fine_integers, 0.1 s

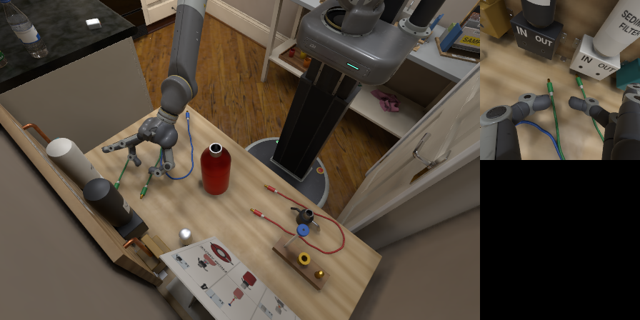R 663 -257 79, 71 4 -71, 23 -95 18, 30, tips 0 -28 158, 30 120 161, 0 25 160, -30 120 161. Camera 816 195 792, -46 -29 -84, -63 77 8
66259,-25695,7937,27944,4441,11686,2961,0,-2793,15785,3034,12033,16087,0,2498,16006,-3034,11983,16129

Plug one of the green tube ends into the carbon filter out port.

66172,-24937,6126,28142,4149,11869,2916,0,-2734,15755,3034,12361,15764,0,2511,15987,-3034,12283,15829
